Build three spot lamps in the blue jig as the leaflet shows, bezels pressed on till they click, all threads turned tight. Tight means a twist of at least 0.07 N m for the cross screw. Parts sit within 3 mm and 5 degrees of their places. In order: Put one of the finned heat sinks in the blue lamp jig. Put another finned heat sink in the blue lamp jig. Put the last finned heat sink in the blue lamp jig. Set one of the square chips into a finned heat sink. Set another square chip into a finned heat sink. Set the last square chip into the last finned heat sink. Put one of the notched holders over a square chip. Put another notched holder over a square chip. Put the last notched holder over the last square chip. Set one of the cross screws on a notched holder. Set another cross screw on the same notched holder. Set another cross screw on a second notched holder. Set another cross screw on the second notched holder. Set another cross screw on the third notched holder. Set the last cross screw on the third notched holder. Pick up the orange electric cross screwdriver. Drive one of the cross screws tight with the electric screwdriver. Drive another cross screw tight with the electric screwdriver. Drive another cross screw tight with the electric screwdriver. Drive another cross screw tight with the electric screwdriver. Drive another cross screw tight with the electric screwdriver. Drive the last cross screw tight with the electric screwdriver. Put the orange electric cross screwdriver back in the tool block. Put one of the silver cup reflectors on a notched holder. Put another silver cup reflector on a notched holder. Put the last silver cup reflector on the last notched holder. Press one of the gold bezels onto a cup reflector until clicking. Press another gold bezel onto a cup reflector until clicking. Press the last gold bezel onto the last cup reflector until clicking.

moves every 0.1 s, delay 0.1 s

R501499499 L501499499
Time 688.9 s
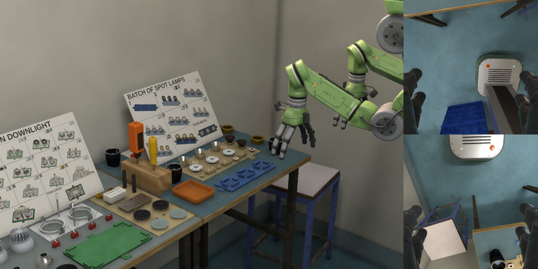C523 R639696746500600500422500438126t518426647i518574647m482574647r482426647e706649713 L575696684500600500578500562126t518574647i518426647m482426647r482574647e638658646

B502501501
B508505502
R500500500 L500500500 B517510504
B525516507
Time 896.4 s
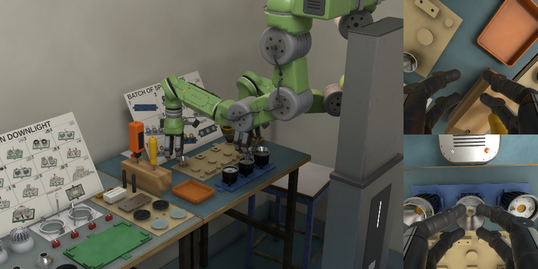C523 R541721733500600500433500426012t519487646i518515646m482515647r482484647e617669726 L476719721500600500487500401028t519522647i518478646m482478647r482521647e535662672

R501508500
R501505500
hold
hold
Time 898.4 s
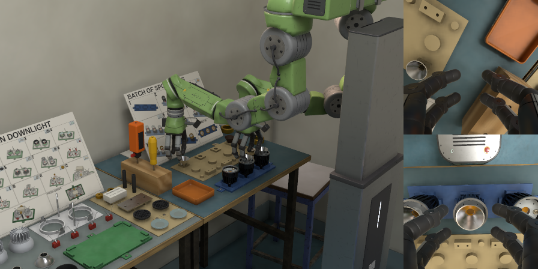C523 R541723733500600500433500426058t518463647i518537646m482537647r482463647e618671726 L477722729500600500472500404028t519522647i518478646m482478647r482521647e533662675

R499489526 L511514550501525500500
R498492539 L510513546501524500500
R497496547 L509510538501520500500
R497498547 L506506525501513501500
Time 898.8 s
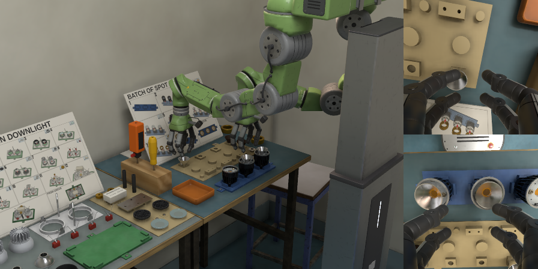C523 R541719746500600499433499426058t518463647i518537646m482537647r482463647e616669727 L482728749500600499440500420028t519522647i518478646m482478647r482521647e530660688

R498498540 L504502512501507501500
R499497526 L502500503
R500498513 L501499500
R500499505
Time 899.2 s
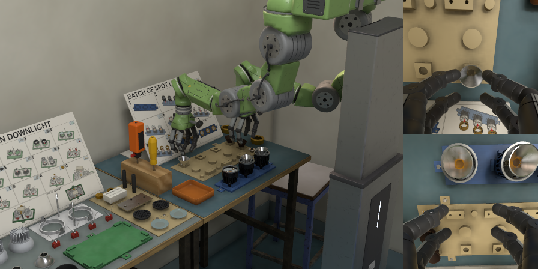C523 R540719762500600499433499426058t518463647i518537646m482537647r482463647e611668731 L483729755500600500433500426028t519522647i518478646m482478647r482521647e529659693

hold
hold
hold
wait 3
L501499498
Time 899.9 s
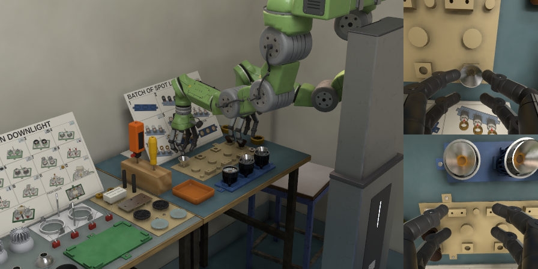C523 R540719762500600500433500426058t518463647i518537646m482537647r482463647e610667732 L483729755500600500433500426028t519522647i518478646m482478647r482521647e529659692

hold
hold
hold
L501503500
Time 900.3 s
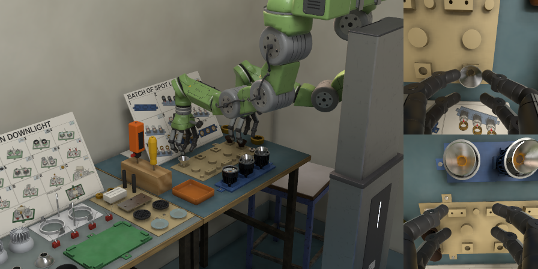C523 R540719762500600500433500426058t518463647i518537646m482537647r482463647e610667732 L483729754500600500433500426028t519522647i518478646m482478647r482521647e529659692

L501508500
L500512499e498506502
Re499499500 L500514499
L501511499
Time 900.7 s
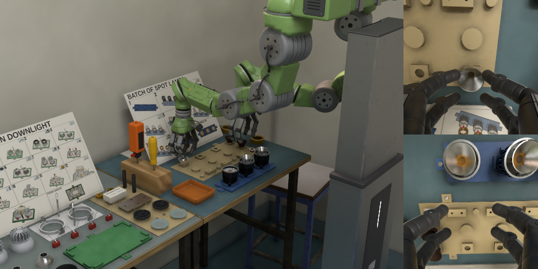C523 R540719762500600500433500426058t518463647i518537646m482537647r482463647e610668732 L483733754500600500433500426028t519522647i518478646m482478647r482521647e529660693

L501505499
L501502499
hold
hold
hold
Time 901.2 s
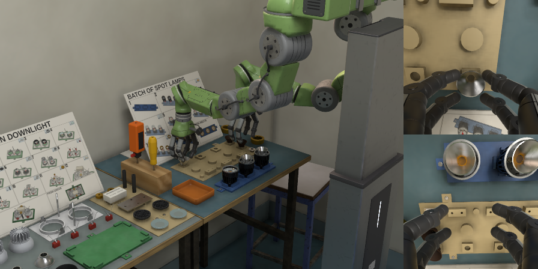C523 R540719762500600500433500426058t518463647i518537646m482537647r482463647e610667732 L483736754500600500433500426028t519522647i518478646m482478647r482521647e528661693

Lt500494500i500505500m500505500r500494500
Lt500489500i500510500m500511500r500489500
Lt500497499i500503499m500504499r500496499
Lt500494498i500509498m500509497r500491497
Lt500496500i500499500m500501500r500499499
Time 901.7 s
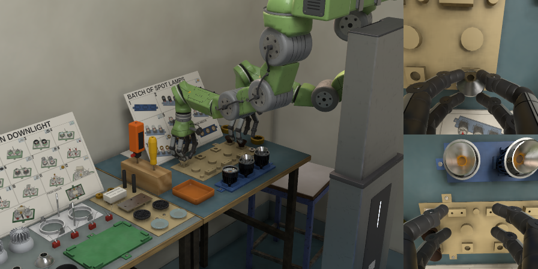C523 R540719762500600500433500426058t518463647i518537646m482537647r482463647e610667732 L483736755500600500433500426015t519515646i518484646m482484646r482516647e528661693

Lt500496499i500504499m500505499r500494498
Lt500495498i500508497m500509497r500490497
Lt500497499i500506498m500507498r500493498
L501497499
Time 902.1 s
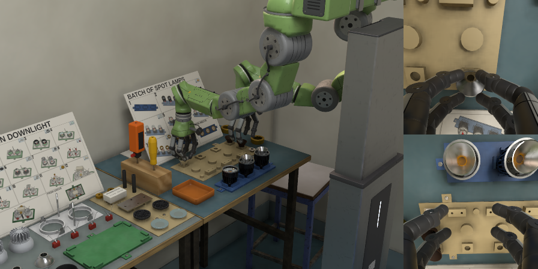C523 R540719762500600500433500426058t518463647i518537646m482537647r482463647e610667732 L483736754500600500433500426013t519513646i518484646m482485646r482515646e528661693

L501492499
L503484498
L506475494
L514472488
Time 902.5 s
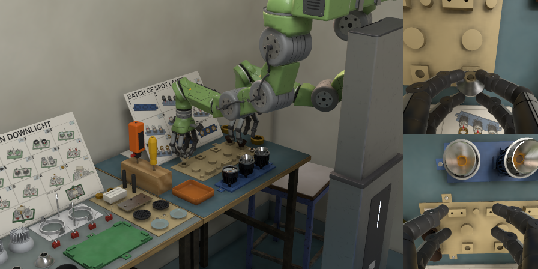C523 R540719762500600500433500426058t518463647i518537646m482537647r482463647e610667732 L484731754500600500433500426013t519513647i518484646m482485647r482515647e529660692

L524475479t499496498i500507498m500507497r500492497
L533481471i500508497m500508497r500491497
L539487466r500490497
L543491463
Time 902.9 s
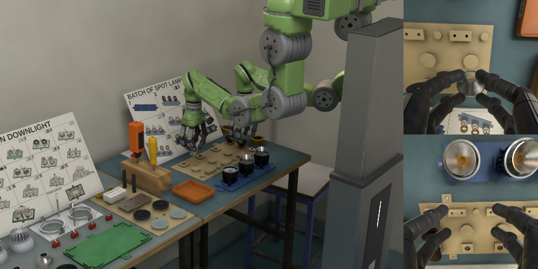C523 R540719762500600500433500426058t518463647i518537646m482537647r482463647e610667732 L494721744499600501433500426013t519513646i518484646m482485646r482515647e537662682

L545493461
L545494461e531506459
L545494462
L540497466
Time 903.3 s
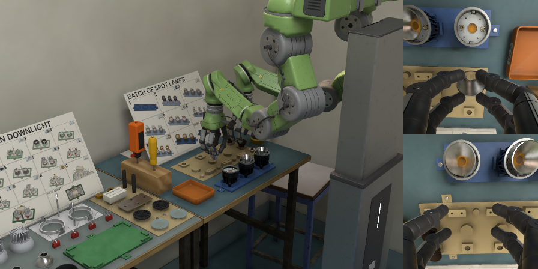C523 R540719762500600500433500426058t518463647i518537646m482537647r482463647e610667732 L513718727499600501433500426013t519513646i518484646m482485647r482515647e552665663

L534500471
L524504479
L512506490
R501500500 L504506497i500507498m500507498r500492497
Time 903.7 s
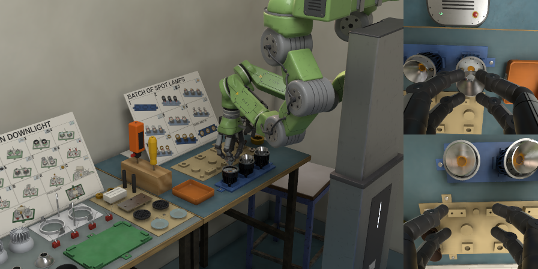C523 R540719762500600500433500426058t518463647i518537646m482537647r482463647e610667732 L525718716499600501433500426013t519513646i518484646m482485647r482515647e560665648

Lt500497499i500506499m500506498r500493498
L501500499
Li500506498
hold
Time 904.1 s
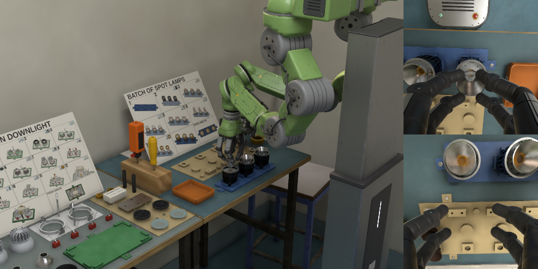C523 R540719762500600500433500426058t518463647i518537646m482537647r482463647e610667732 L525719716500600500433500426013t519513646i518484647m482485647r482515647e561665647

hold
hold
L500503500
L500507500
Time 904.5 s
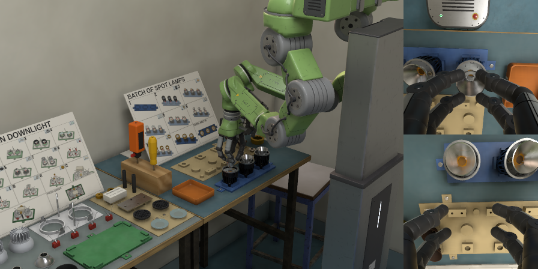C523 R540719762500600500433500426058t518463647i518537646m482537647r482463647e610667732 L525719716500600500433500426013t519513646i518484647m482485647r482515647e561665647

L500509500
L500510500
L501508499
L501505499
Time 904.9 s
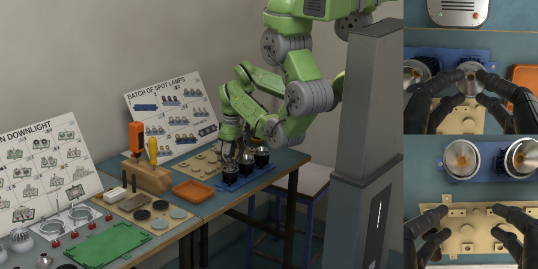C523 R540719762500600500433500426058t518463647i518537646m482537647r482463647e610667732 L525723716500600500433500426013t519513646i518484647m482485647r482515647e561666648

L501502500
hold
hold
R503501505500496500500 Lt499498499i500504498m500504498r500494497
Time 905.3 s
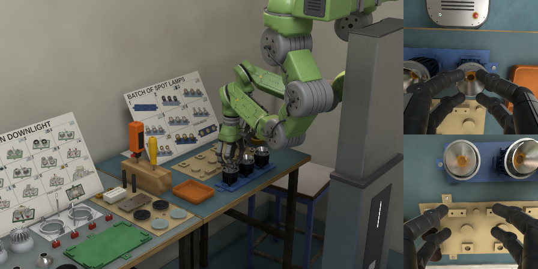C523 R540719762500600500433500426058t518463647i518537646m482537647r482463647e610667732 L525724716500600500433500426013t519513646i518484646m482485647r482515647e561667648

R506503514500490500500 L501500499t499502499i500500499m500500499r500499498
R511507528500480500500 Lt499507500i500496500m500495500r500505499
R516511541500471500500 Lt500508500i500494500m500493500r500507500
R520514550500465500500 L500495500t500507501i500494501
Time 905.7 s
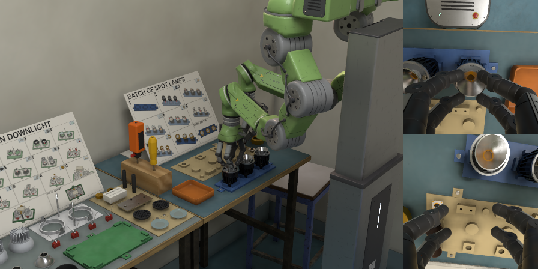C523 R544721771500600500451500413058t518463647i518537646m482537647r482463647e610667733 L525724716500600500433500426019t518517646i518482646m482483646r482517646e561667647

R521515555501461500500 L498491499
R522515557501460501500 L486489494i500499500
R522515556501460501500 L472490488
R520513550501464500500 L459494481
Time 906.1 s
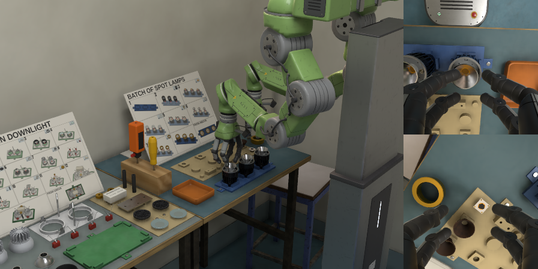C523 R553728795500600499507499400058t518463647i518537646m482537647r482463647e609666740 L521721714500600500433500426028t518522647i518478647m482478646r482522647e561666648

R516511542502470500500 L450497475
R511507528502480500500 L450497467
R506503514501489500500 L454498460
R503500505501495500500 L462498459
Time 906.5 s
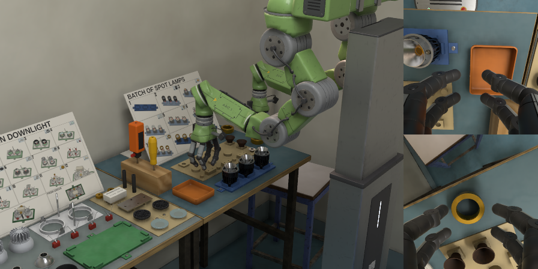C523 R560733811500600499544499410058t518463647i518537646m482537647r482463647e606664749 L500719703501600501433501426028t518522647i518478646m482478646r482522647e558666653

L470498462
L481498473
L490499485
L496499494
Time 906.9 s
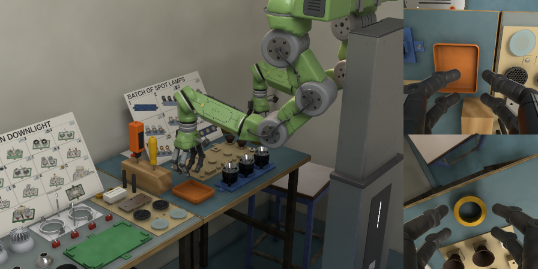C523 R560733811500600499546500411058t518463647i518537646m482537647r482463647e606664750 L488719689501600501433501426028t518522647i518478646m482478646r482522647e555667654

hold
hold
L501500499
hold
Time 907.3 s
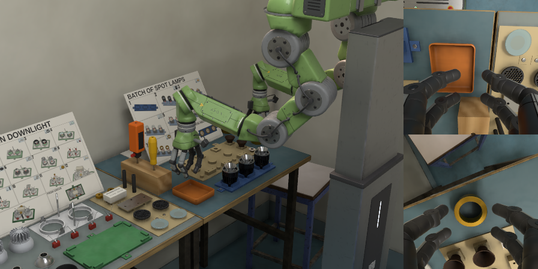C523 R560733812500600499546500411058t518463647i518537646m482537647r482463647e606664750 L487719689500600500433500426028t518522647i518478646m482478646r482522647e555667654

R500504499
R500510500
R501516500e499502501
R501519499e499502501
